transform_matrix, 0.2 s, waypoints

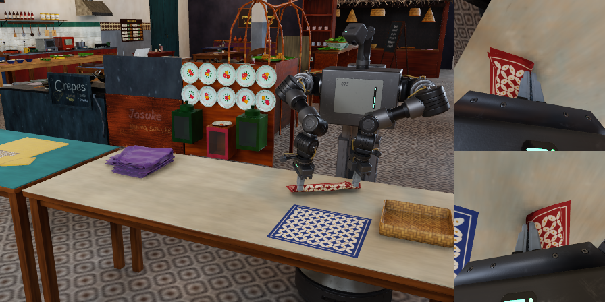R 576 -144 38, -18 -13 -98, -80 -56 22, 2. L 431 62 36, -18 -13 -97, 80 56 -22, 2. Base. Camera 2173 257 689, -87 -40 -29, -42 91 0
right matrix: 0.571 -0.802 -0.177 0.576 -0.821 -0.556 -0.128 -0.144 0.004 0.218 -0.976 0.038; gripper: 0.002
left matrix: -0.576 0.797 -0.182 0.431 0.817 0.562 -0.128 0.062 0.001 -0.222 -0.975 0.036; gripper: 0.002
base: 0.000 0.000 0.000

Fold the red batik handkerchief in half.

right matrix: 0.571 -0.798 -0.192 0.586 -0.821 -0.554 -0.137 -0.137 0.003 0.236 -0.972 0.026; gripper: 0.000
left matrix: -0.576 0.795 -0.193 0.442 0.818 0.560 -0.135 0.069 0.001 -0.235 -0.972 0.026; gripper: 0.000
